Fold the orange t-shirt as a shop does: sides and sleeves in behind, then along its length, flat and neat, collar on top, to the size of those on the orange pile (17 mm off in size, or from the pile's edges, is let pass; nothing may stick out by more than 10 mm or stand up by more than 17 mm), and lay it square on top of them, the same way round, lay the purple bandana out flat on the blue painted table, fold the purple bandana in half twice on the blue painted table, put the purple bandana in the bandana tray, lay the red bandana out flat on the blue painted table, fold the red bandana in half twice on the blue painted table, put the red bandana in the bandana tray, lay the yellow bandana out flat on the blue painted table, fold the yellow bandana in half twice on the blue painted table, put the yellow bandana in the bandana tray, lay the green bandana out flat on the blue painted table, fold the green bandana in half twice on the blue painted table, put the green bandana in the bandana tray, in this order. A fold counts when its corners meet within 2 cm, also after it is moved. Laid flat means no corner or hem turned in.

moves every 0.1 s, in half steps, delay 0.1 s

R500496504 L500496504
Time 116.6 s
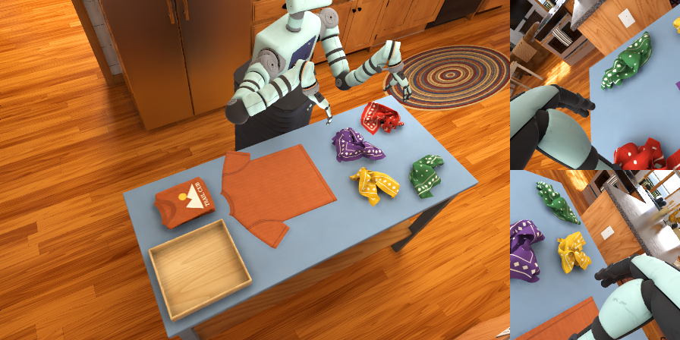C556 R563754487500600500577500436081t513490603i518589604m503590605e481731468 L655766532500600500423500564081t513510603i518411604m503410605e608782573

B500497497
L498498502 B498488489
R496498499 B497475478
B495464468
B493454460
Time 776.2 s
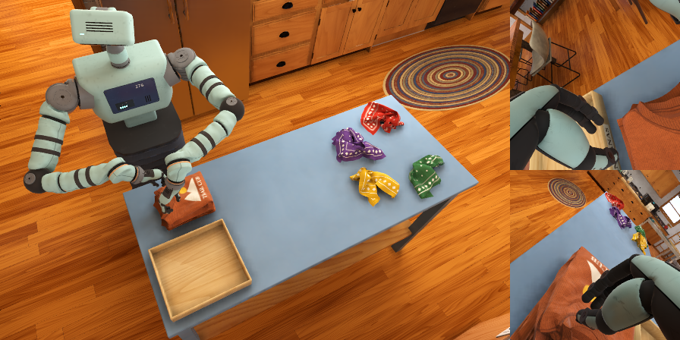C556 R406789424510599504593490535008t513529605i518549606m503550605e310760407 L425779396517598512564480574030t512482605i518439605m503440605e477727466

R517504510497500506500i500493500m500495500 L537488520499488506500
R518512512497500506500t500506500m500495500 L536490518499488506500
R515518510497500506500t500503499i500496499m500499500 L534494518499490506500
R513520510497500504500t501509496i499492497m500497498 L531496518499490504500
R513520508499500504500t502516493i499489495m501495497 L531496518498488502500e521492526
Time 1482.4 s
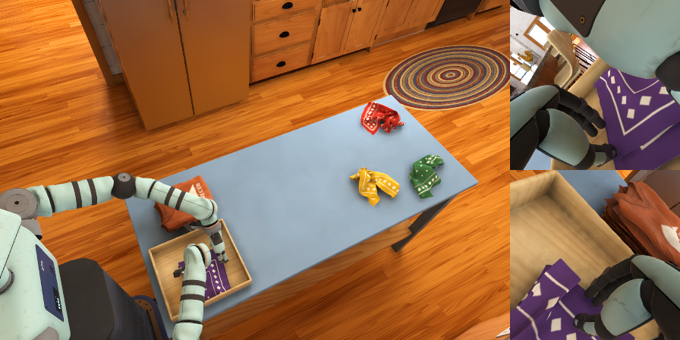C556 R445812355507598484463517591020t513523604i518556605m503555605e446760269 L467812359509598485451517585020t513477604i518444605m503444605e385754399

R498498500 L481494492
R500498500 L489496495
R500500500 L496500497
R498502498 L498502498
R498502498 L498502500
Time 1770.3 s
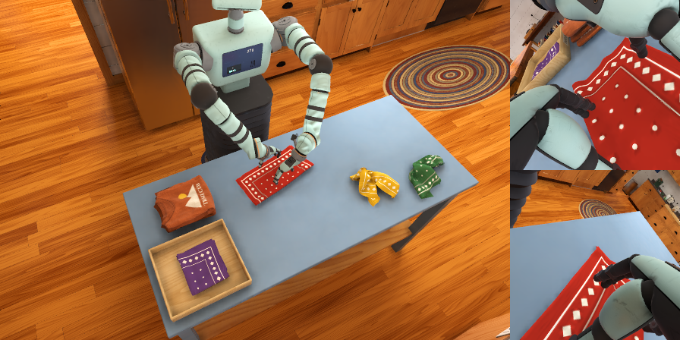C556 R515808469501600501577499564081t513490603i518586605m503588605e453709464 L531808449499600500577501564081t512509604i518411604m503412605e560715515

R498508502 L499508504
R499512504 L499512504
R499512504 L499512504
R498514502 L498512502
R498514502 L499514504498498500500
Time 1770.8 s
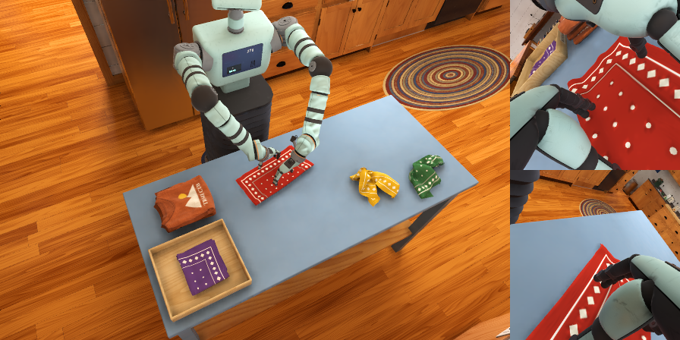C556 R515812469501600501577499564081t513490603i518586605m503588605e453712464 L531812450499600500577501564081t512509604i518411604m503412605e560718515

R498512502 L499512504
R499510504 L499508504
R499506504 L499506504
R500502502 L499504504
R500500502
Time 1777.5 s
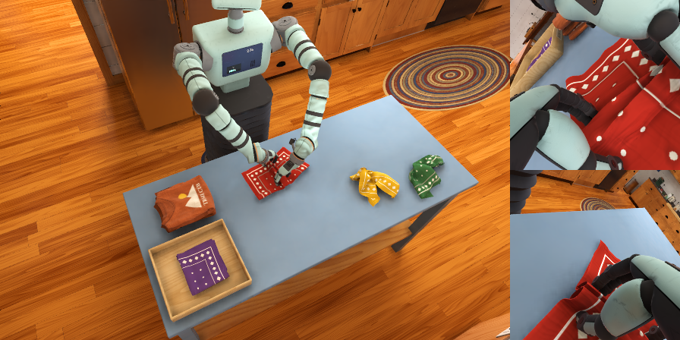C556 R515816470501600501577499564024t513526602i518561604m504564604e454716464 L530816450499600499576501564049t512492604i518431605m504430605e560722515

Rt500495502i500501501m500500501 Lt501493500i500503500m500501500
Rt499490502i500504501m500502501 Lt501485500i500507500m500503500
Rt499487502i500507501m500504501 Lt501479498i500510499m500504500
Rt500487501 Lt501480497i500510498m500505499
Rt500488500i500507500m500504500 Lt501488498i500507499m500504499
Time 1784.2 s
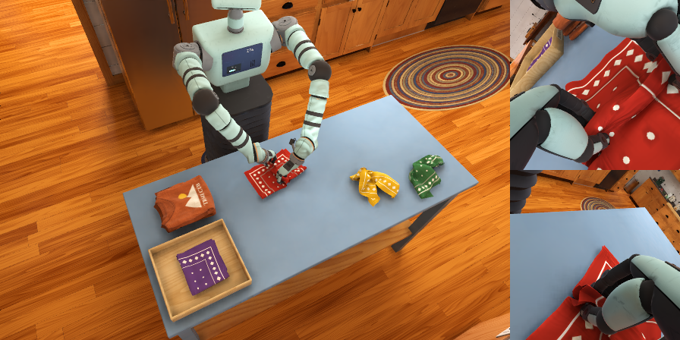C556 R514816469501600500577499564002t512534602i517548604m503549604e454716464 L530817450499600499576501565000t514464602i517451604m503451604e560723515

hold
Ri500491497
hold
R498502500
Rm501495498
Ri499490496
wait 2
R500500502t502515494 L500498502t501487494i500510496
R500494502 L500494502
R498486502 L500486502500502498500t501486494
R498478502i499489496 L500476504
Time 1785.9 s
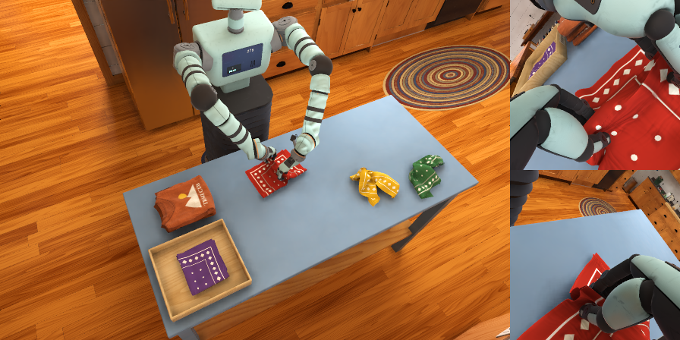C556 R514810469501600501577499563001t513534603i518548605m504549604e453710464 L531810450500600500578500563000t514464602i518451604m504452604e560716515

R505464505502502498500 L505462505
R505460507i499489495 L505460509i499510496
R507458509502500498500 L507458509502502498500
R509458511 L507458509e503474508
R509460511502500498500e502488504 L509458511e509474511
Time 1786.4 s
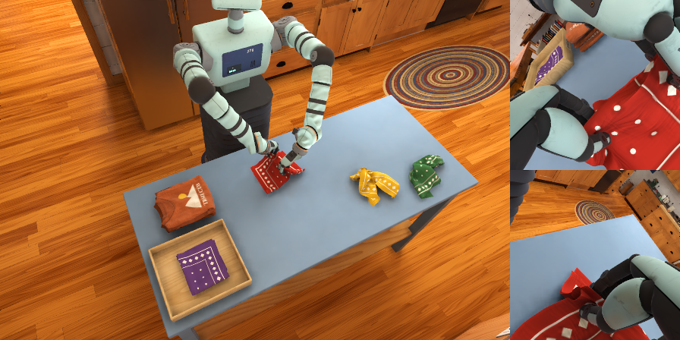C556 R516800471502600502578497563001t513534603i518548605m504548605e451703466 L532800451502600501578498563000t514464603i518451604m504452604e560706517

R511460511502502498500e501480508 L510462513502500498500e505472511
R512462513502502498500 L509464511e507480509
R512468513 L509466511502502498500e509482511
R512472513502500498500 L512472515504502498500
R512476517502502498500 L514476516
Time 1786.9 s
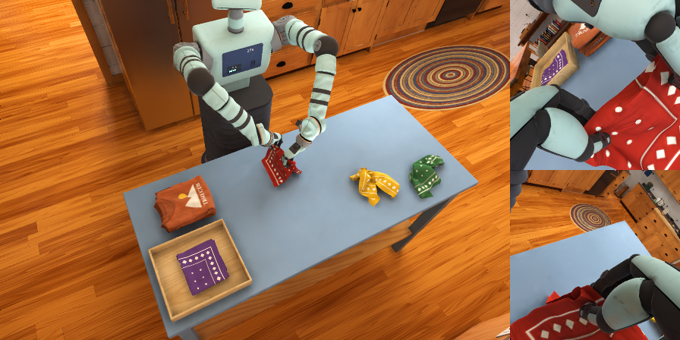C556 R519790473504600504578495562001t513534603i518548605m504548605e451696468 L535790454504600502578496562000t514464603i518451604m504452604e563698521

R515478520501502496500 L515478520502502498500
R520478528503502496500 L517478526503502496500e516484516
R520480534503502496500 L520478532503502496500e519482520
R523480537503502496500 L521480536503502496500
R525480541503502496500 L521482540503504496500
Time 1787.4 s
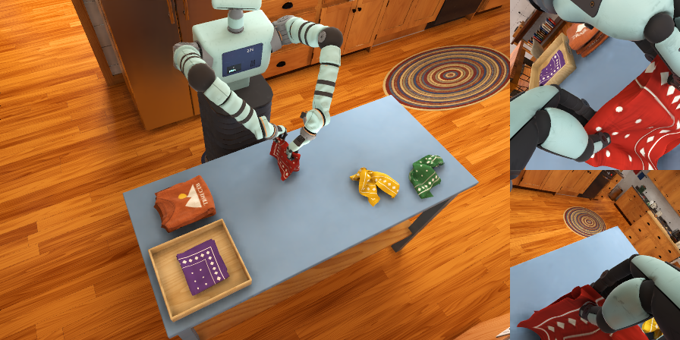C556 R524785479507600506579491561001t513534603i518548605m504548605e452693470 L540784460507600504579492561000t514464603i518451604m504452604e566692526

R523482539503502496500 L521482540e523484525
R521484540503502496500 L521482538504502498500e523486525
R518486534 L518486532503502496500
R516488528502502498500 L515488526503502496500
R511492523502502498500 L511492521e514498512
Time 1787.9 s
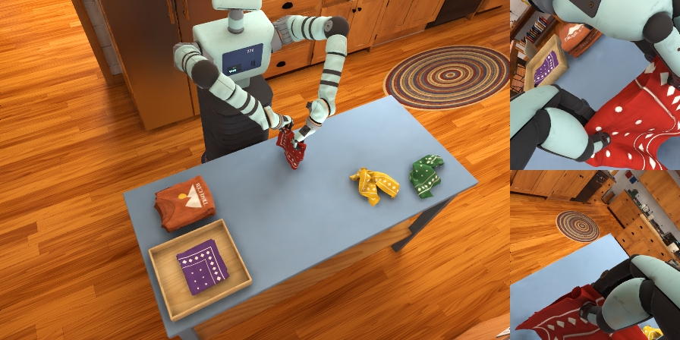C556 R531780490511599508580487559001t513534603i518548605m504548605e455691472 L546780470510599507580488559000t514464603i518451604m504452604e571686533

R506494515502502498500 L504494514e515504508
L501494508
hold
hold
R498496502 L498498500
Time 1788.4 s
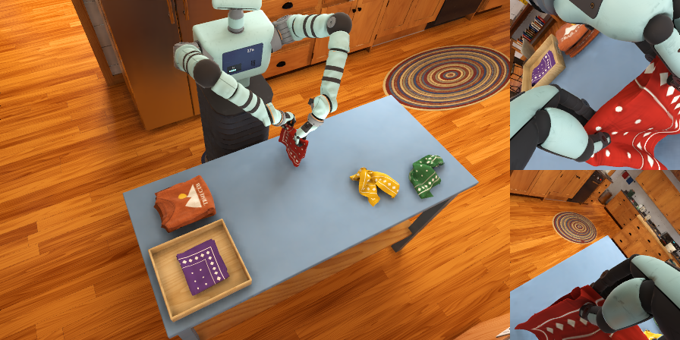C556 R533780493512599509580485558001t513534603i518548605m504548605e456692472 L548779473511599508580487558000t514464603i518451604m504452604e573685535

hold
hold
hold
hold
hold
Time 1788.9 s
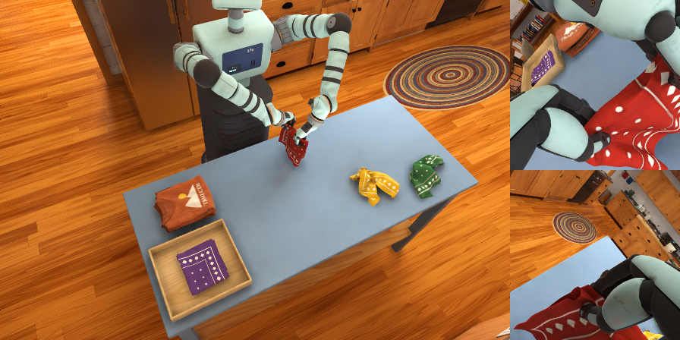C556 R533780493512599509580485558001t513534603i518548605m504548605e456691472 L548780473511599508580487558000t514464603i518451604m504452604e573685535

hold
hold
hold
hold
hold
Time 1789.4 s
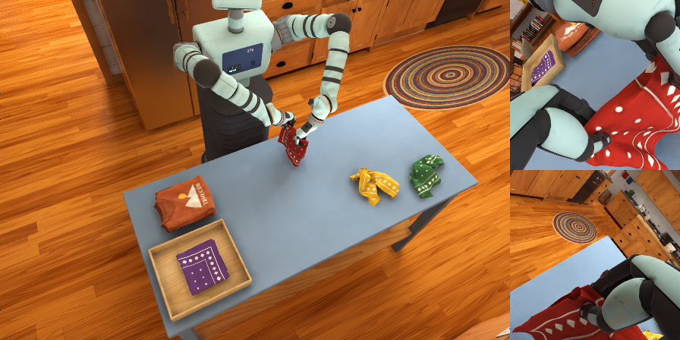C556 R533780493512599509580485558001t513534603i518548605m504548605e456691472 L548780473511599508580487558000t514464603i518451604m504452604e573685535

R494500501500500498500 L494500503502500498500
R488504501501500496500 L488504501503500496500
R480506500503500494500 L480506500503500494500
R474510499505500491500 L475510497505500491500
R473512497507500491500 L473512495507500491500
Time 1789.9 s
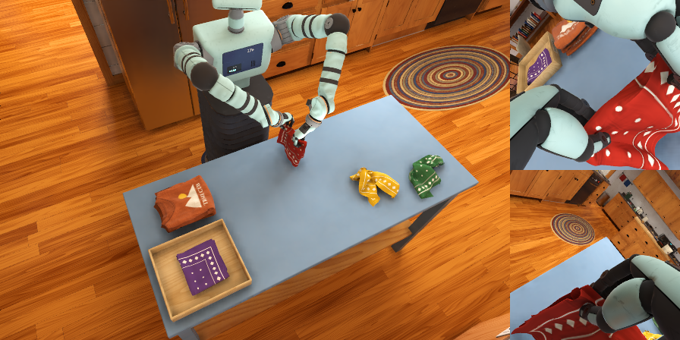C556 R531781493515598510580482557001t513534603i518548605m504548605e453694470 L546781473514599509580483558000t514464603i518451604m504452604e570684533

R473512495507498491500 L473510493507500491500
R475510491505498491500 L473510491505500493500
R474510489505500493500 L472510489503500494500
R472508487505500493500 L474508487503500494500
R472508485505500493500 L472508485503500494500e475518479
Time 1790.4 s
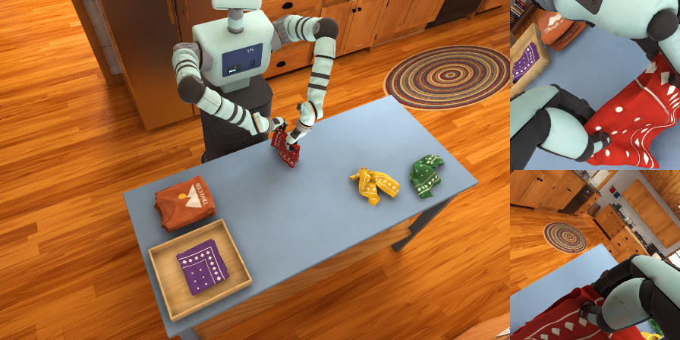C556 R524785491522596516578473556001t513534603i518548605m504549605e442702463 L539785470521597515578474557000t514464603i518451604m504452604e559685526

R472510483503500496500 L472508483503500494500
R472512483503500496500 L472510485503500496500
R472512485503500496500 L472512485503500496500e479526478
R474512485503500496500 L472514485503500496500e485530480
R476514483503500496500 L474514485503500496500e481530480
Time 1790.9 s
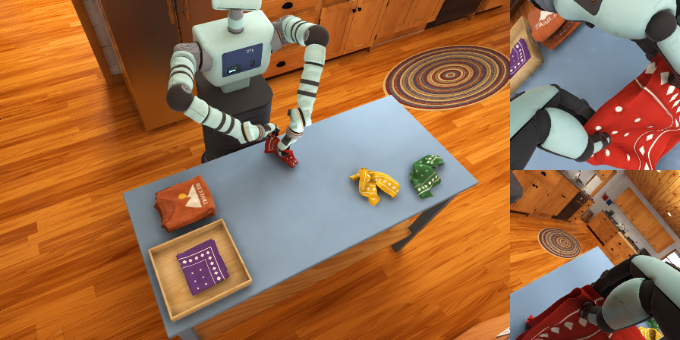C556 R517788486528594520576466555001t513534603i518548605m504549605e432709460 L531788465527594519577467555000t514464603i518451604m504452604e551690521

R474516483503500496500 L476514485503500496500e481532480
R474516483503500496500 L474516483501500496500e484534482
R474516483503500496500 L474518483501500496500e481538480
R474520485503500496500 L474520483501500496500e480538482
R474522483501500496500 L474520483501500496500e480540482
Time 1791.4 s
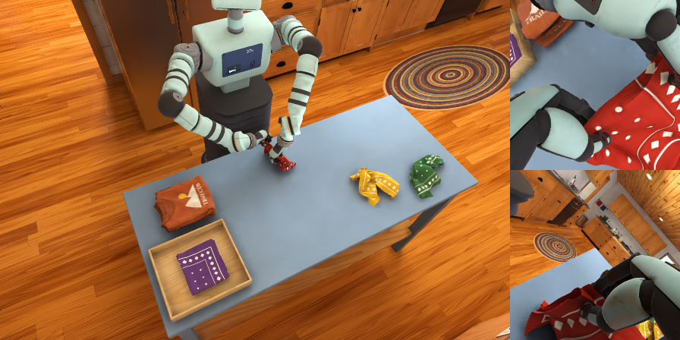C556 R509793481532592523574461554001t513534603i518548605m504549605e424715459 L524793460531592523575462554000t514464603i518451604m504452604e546698516

R474524483501500496500e492514499 L474524485501500496500e482548482
R476526483503500496500e484530498 L474526485501500496500e480550486
R478526487 L476526487501500496500e482550486
R478524487502500498500 L478522487e491548489
R480524488 L482522488500500498500e493550491
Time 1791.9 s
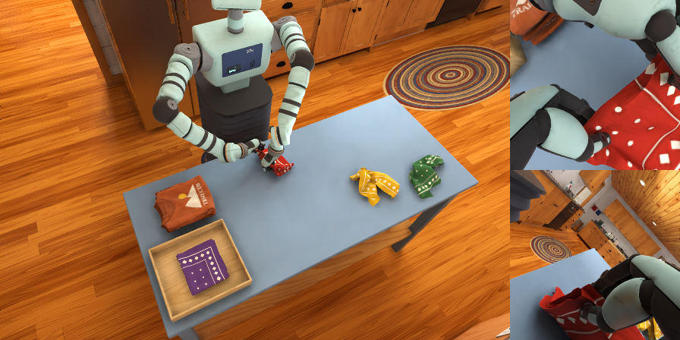C556 R502800475536590526573456553001t513534603i518548605m504549605e419723459 L517801455535590525573457553000t514464603i518451604m504452604e540709511

R485522490500500498500 L483522490502500498500e487552492
R485522490500500498500 L485522492e485548494
R483524490502500498500 L485524492500502498500e483552494
R485522492 L485522492e486550498
R487520494 L487522494500500498500e484552498
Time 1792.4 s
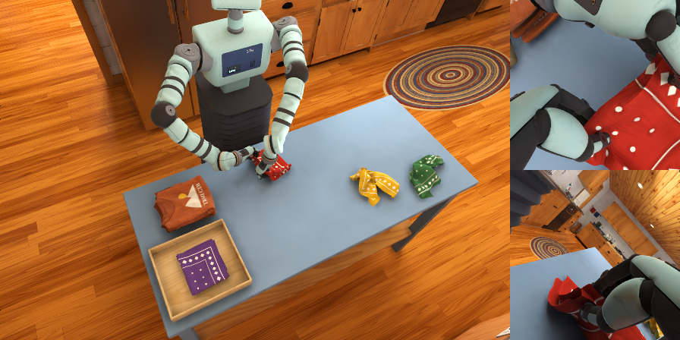C556 R497808472538589527572454552001t513534603i518548605m504549605e416729459 L512808451537589526573455552000t514464603i518451604m504452604e537722510

R489518493500500498500 L489518493
R491516495 L492514497
R494510499 L494510499500500500500
R496504500 L496504500
R498500500 L499500504
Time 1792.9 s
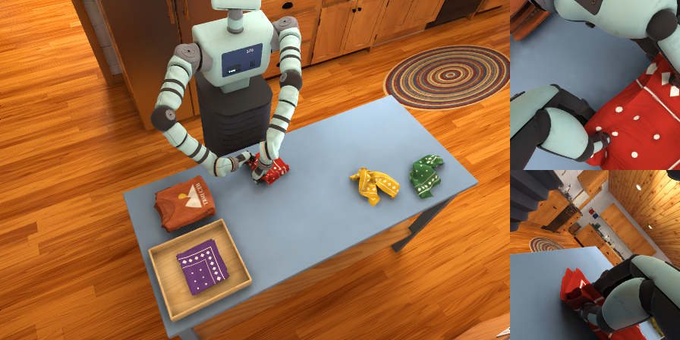C556 R494813470539588527571453552001t513534603i518548605m504549605e415733459 L509813449537589527572454552000t514464603i518451604m504452604e532732510

hold
R500496504502500500500
hold
hold
R500498502
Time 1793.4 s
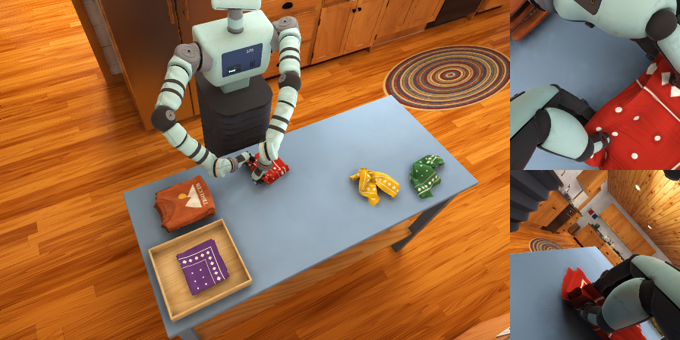C556 R494814469539588528571452552001t513534603i518548605m504549605e415734459 L508814449537589527572454552000t514464603i518451604m504452604e532732510

hold
L503496506
hold
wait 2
Le502512502
R500496502497500504500t502513495i499491497m500495498 L499496504498500502500t500489495i499509497
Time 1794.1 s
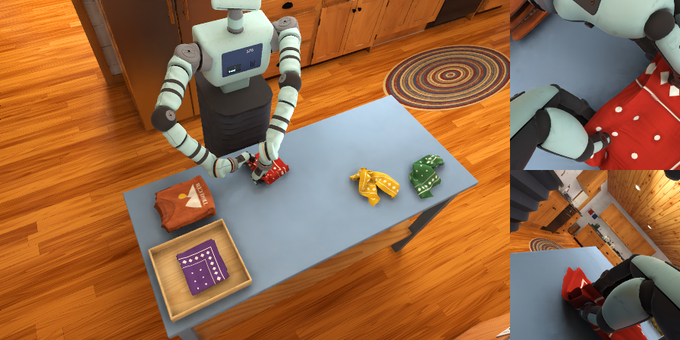C556 R494814469539588528571452552001t513534603i518548605m504549605e415734459 L509814449537589527572454552000t514464603i518451604m504452604e532732510

R500496500493502509500t501504499i499497499m500499499 L496496500495498505500t499498499i499503499m500499500
R500496500491502511500t500494501i500504500m500504500 L492498501493498509500t499508502i499497501m499495501
R498498498490500513500t500493501i500504500m500503500 L490496499492500513500t498509502i500496501e524508501
R498496498490500513500t500486501i500510500m499509500 L492496501492500513500t499517502i500489501m499490501
R498496498490500513500t500486501i500511501m499510501 L496496500492500513500t499514501i500489501m500490501
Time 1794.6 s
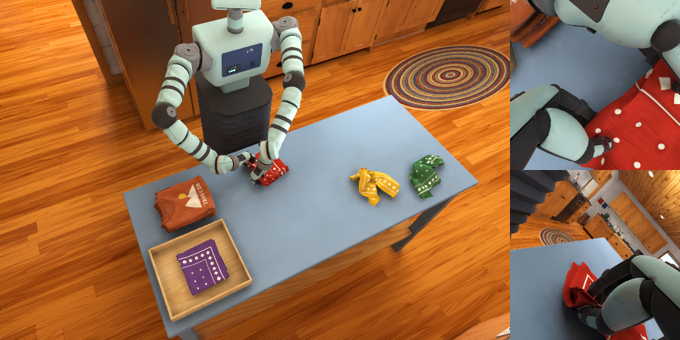C556 R493814468530593521575463554009t513529604i518551605m504551605e417729459 L506814448530593522575463554010t513471604i518449605m503448605e536732510

R496496500490500513500t500490500m500508500 L498496500490500513500t500510500i500492500m500493500
R494496501492500513500t500498500i500501500m500501500 L496496500490500513500t500500499i500501500m501500500
R496494499492500513500t500496500i500504500m500504500 L496496500490500513500t500503500i500498500m500497500
R496494499490500515500t500492500i500508500m500508500 L496496500490500513500t500508500i500492500m500492500
R496496499490500515500 L496494500492500513500i500491500
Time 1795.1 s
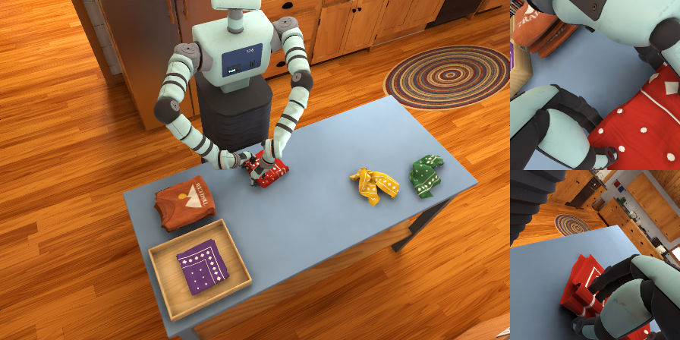C556 R492814467520597514579476556028t513519604i518559605m503559605e420722459 L505814447520597514578476557027t513480604i518441605m504441606e544732511

R496494499492500513500t500499500i500501500m500501500 L496492499492500513500t500501500i500499500m500500499
R494492499491500511500t500497500i500503500m500503500 L494494499490500513500t500503500i500498500m500498500
R494494499490498513500t500492500i500508500m500508500 L494494499489500511500t500507500i500493500m500493500
R494494499490498513500t500490500i500510500m500510500 L494494501491500511500t500511500i500489500m500489500
R496492499491500511500 L496492500491500511500
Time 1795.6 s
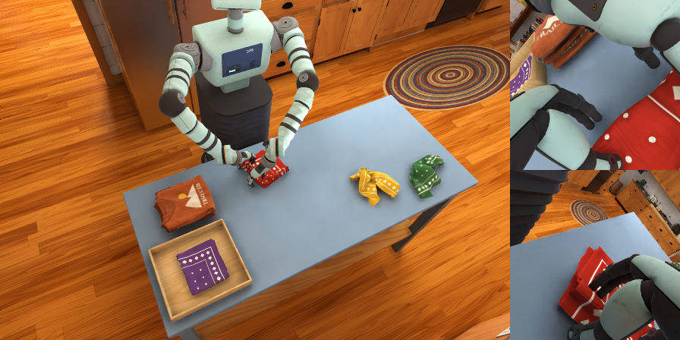C556 R489813466506600504581493558049t512509605i518570606m503570605e426714459 L502813445507600505581492559047t512490605i518431606m503431606e550733512

R496494499493500509500 L496494500493500509500
R496494500497500506500 L498494500495500507500
hold
R500496502
hold
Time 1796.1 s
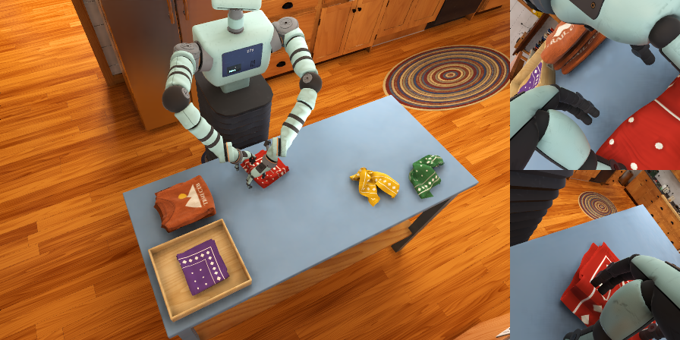C556 R488812465500600500581500558059t512503604i518575605m503575605e430709460 L502812444501600500581499559060t512497605i518424605m503425605e553735513

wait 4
R502498504
hold
hold
hold
R500490502 L500490504
R498484502 L501484506
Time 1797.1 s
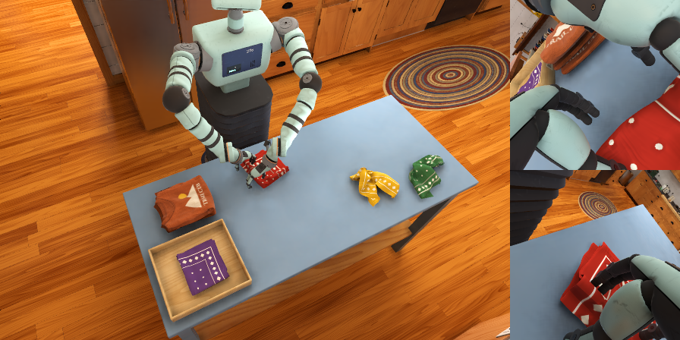C556 R488813465500600500581500558059t512503604i518575605m503575605e430709460 L502812444501600500581499559060t512497605i518424605m503425605e553735513

R499476504 L503476508500500502500
R500468502 L505468507
R500464502 L507464507
R499464504 L509464507
R498470502 L509468507
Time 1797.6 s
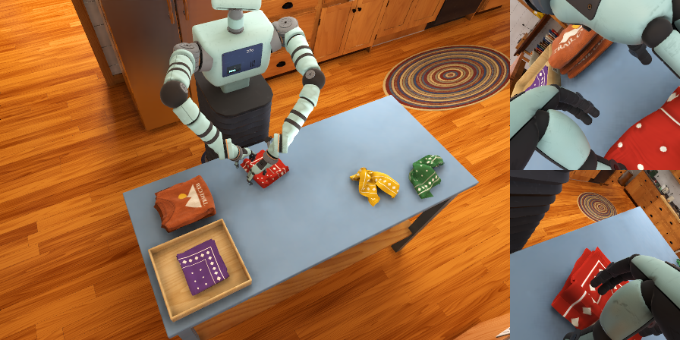C556 R488806465500600500581500558059t512503604i518575605m503575605e429704461 L502806445500600500581500559060t512497605i518424605m503425605e556730513

R498476500t500503500i500498500m500497500 L509474509t500498500i500502500m500503500
R498482500498502500500t500505500i500496500m500495500 L513480508t500495500i500504500m500505500
R498488500500506500500t500504500i500496500m500496500 L515486510498498502500i500504500
R498490498500510498500t500506500i500497500m500499500 L522488511t500499500i500501500m500501500
R498490498499514494500t500501500m500499500 L528488513498496502500t500494500i500504500m500502500
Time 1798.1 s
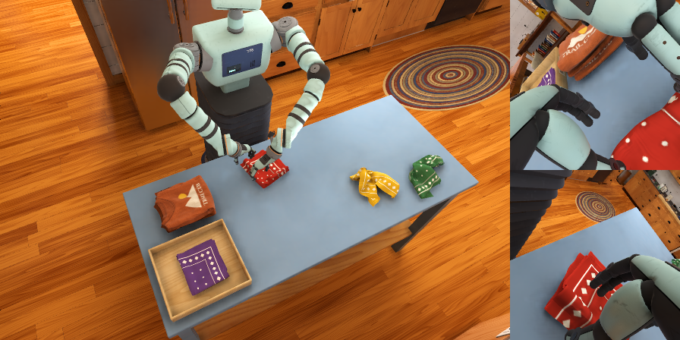C556 R487801464500600500582500557052t513507604i518572605m503571605e427699463 L505801447499600500581501559053t513494605i518428605m503429605e560725515

R498490496501518492500t500505500i500497500m500498500 L532486514498494502500t500499500i500501500m500501500
R497490494501522492500t500499500i500499500m500499500 L536488514497494504500t500495500i500503500m500502500
R497492494501526490500 L540488515497494504500t500501500i500499500m500499500
R497492494501530490500i500501500 L544490517497494504500m500499500
R497492494501532488500 L546490516497492504500i500499500m500499500
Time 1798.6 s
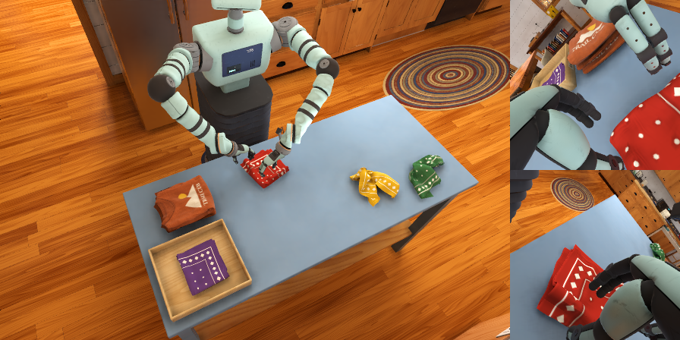C556 R487799463506600500590494543047t513510605i518570605m503570605e418701463 L513798449497600497578504563048t513491605i518430605m503430605e570721519

R497492494501532488500 L549490518497492504500
R497494492501534488500 L549490518497492504500
R497494492500534486500 L549492518497492504500
R497494492500534486500 L550492516495492505500
R497494492500536486500 L550492516495490505500
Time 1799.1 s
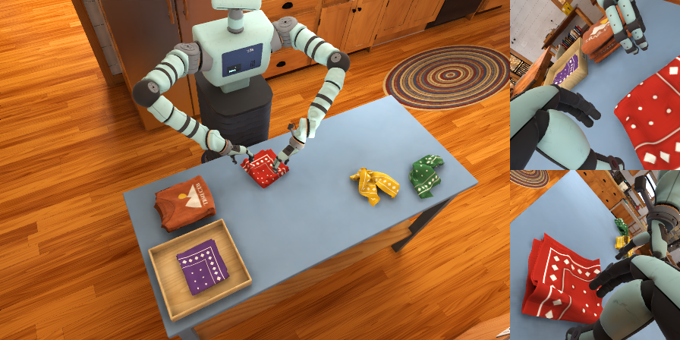C556 R486798460518598496598482510049t512508605i518570605m503570605e403709464 L528796453492599493572511569050t513492605i518429605m503429605e581720527

R497494492501534488500 L548492516497490504500
R497494494501532488500 L546492516497492504500
R499494494499532488500 L544494515497494504500
R499496492499530488500 L540496515496494502500
R499496494501526488500 L536494514496494502500
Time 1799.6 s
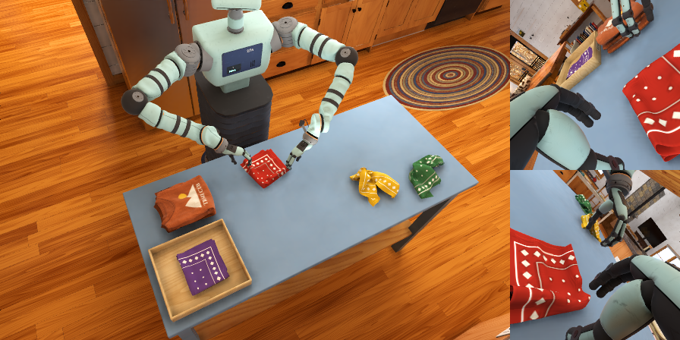C556 R486797457527596489593471478049t512508604i518570605m503570605e389723468 L541795457489599488566517574050t513492605i518429605m503429605e590721536

R498496496499524490500 L532494512497494504500
R498496498499520492500 L528496511498494502500
R500496500499516494500 L521496509498496502500
R500498500500510496500 L515496506498498502500
R500498500500506496500 L510496503
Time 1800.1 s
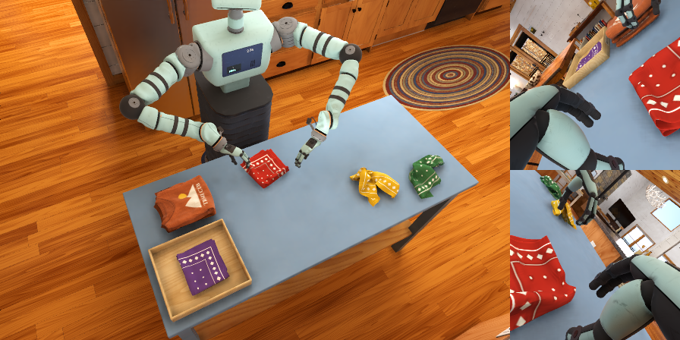C556 R485796455532593483584464459049t512508605i518570605m503570605e385732471 L549794459487598484561520576050t513492605i518429605m503429605e595722543

R500498500500504498500
hold
hold
R500496504
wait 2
L496498502
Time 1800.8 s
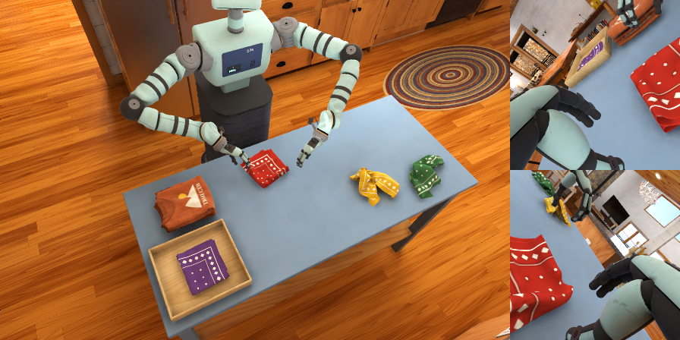C556 R486796455533593482582463456049t512508605i518570605m503570605e385733471 L551794459487598484561521577050t513492605i518429605m503429605e596723544

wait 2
L500496502
hold
B496500500
B484498500
B468497500
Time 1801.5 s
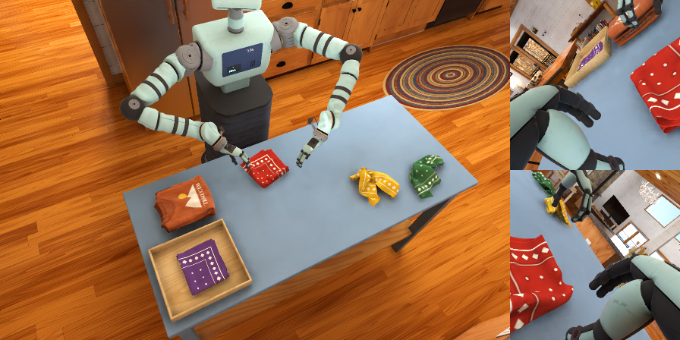C556 R486797455533593482582463456049t512508604i518570605m503570605e385733472 L550794459486598484561521577050t513492605i518429605m503429605e595723544

B457496500
B454495500
B458496500
B470497500
B486499500
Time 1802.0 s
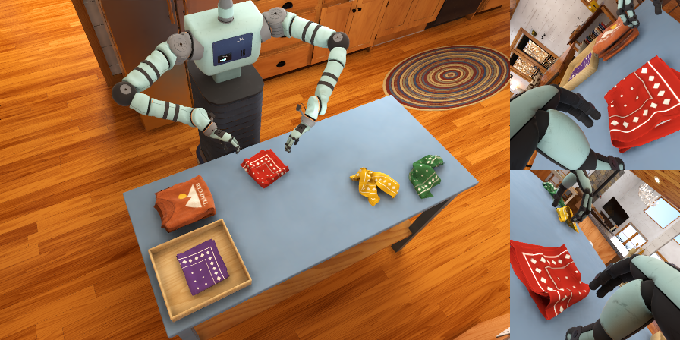C556 R473795475533592481582462457049t512508605i518570605m503570605e373733490 L538793480487598483561521576050t513492605i518429605m503429605e584722562

hold
hold
hold
hold
hold
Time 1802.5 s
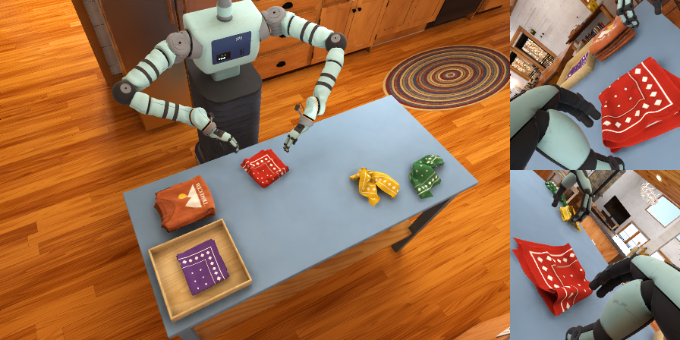C556 R473797475532593482582463456049t512508605i518570605m503570605e372733493 L538795479486598485561520577050t513492605i518429605m503429605e582723565

hold
hold
hold
hold
R502498504498502498500
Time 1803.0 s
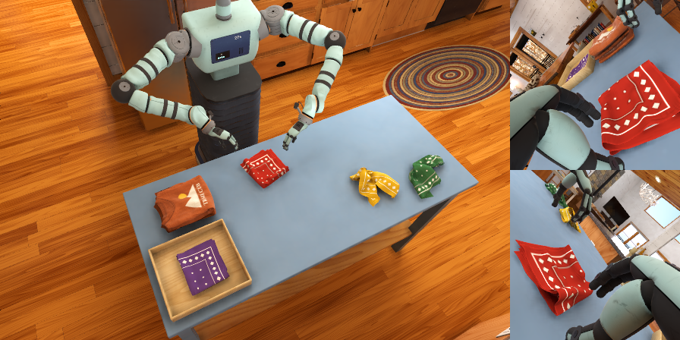C556 R472796476533593482582463456049t512508605i518570605m503570605e372733493 L537794481487598484561521577050t513492605i518429605m503429605e582723565

R503500506498504496500
R505506505495508495500
R511510505493512493500
R515512504493514491500
R517514504491518489500
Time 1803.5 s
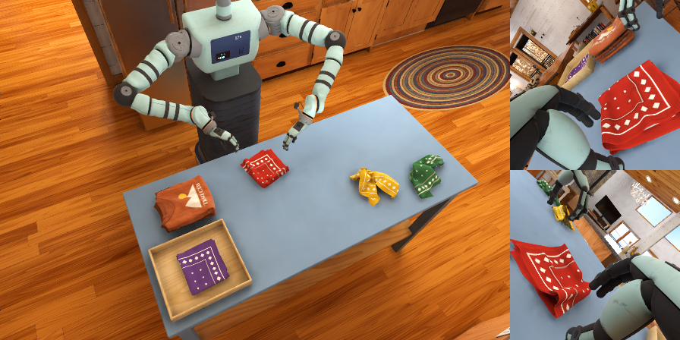C556 R474798477535591477578458453049t512508605i518570605m503570605e372739493 L537794481487598484561521577050t513492605i518429605m503429605e582723565

R519516506489520489500
R519518508488520487500
R519518508488520487500
R519518508488520487500
R519516506490520487500e528562517
